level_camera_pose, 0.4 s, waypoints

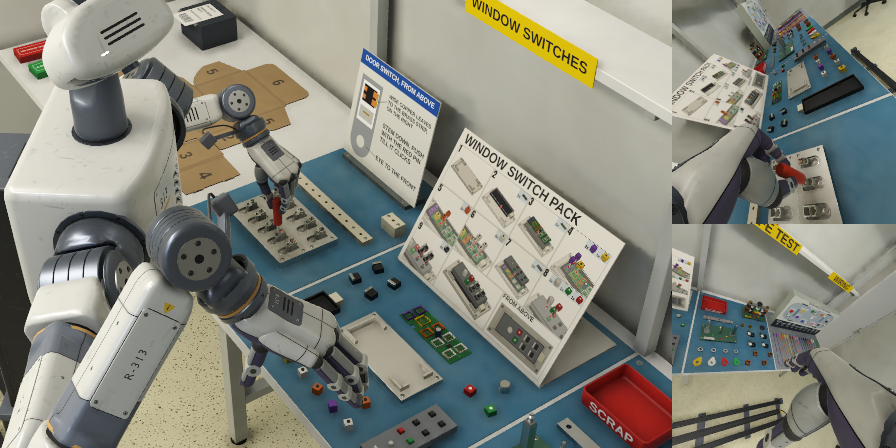R -36 847 783, 0 100 0, 100 0 -5, 96, tips 15 -12 123, 21 106 124, 4 106 125, -13 107 122, -28 104 102. L -115 1291 1660, 4 100 -3, -79 5 62, 5, tips 16 -32 124, 16 -59 125, 7 -45 63, -11 -43 56, -22 -42 51. Base. Camera 1392, 0 63 78, 100 0 0
R491712446500600500600500495096t500500500i500500500m500500500r500500500l500500500 L471823665504600497421505562005t500500500i500500500m500500500r500500500l500500500 B500500500

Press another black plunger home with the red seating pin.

L472823665504600497421505562000t503474490i505525488
